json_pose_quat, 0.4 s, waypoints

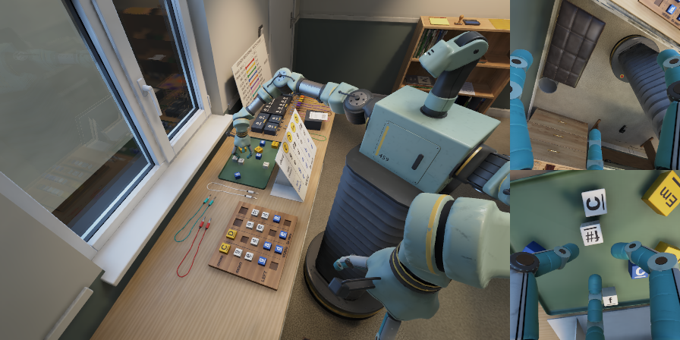R 283 -688 881, 1 -6 -100, -100 9 -2, 43, tips 0 -29 146, 26 15 147, -25 15 147. L 559 208 1352, 0 0 -100, 0 -100 0, 142, tips 0 82 147, 71 -41 147, -71 -41 147. Base. Camera 776 196 1820, -37 -58 -73, -81 59 -6
{"right": {"position": [0.283, -0.688, 0.881], "rotation": [0.015, 0.673, -0.739, 0.026], "gripper": 0.043, "thumb": [0.000, -0.029, 0.146], "index": [0.026, 0.015, 0.147], "middle": [-0.025, 0.015, 0.147]}, "left": {"position": [0.559, 0.208, 1.352], "rotation": [0.000, -1.000, 0.000, 0.001], "gripper": 0.142, "thumb": [0.000, 0.082, 0.147], "index": [0.071, -0.041, 0.147], "middle": [-0.071, -0.041, 0.147]}, "base": [0.000, 0.000, 0.000]}

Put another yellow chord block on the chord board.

{"right": {"position": [0.224, -0.789, 0.868], "rotation": [0.028, 0.735, -0.675, 0.046], "index": [0.026, 0.014, 0.146]}, "left": {"position": [0.560, 0.208, 1.352], "rotation": [0.000, -1.000, 0.000, 0.000]}}
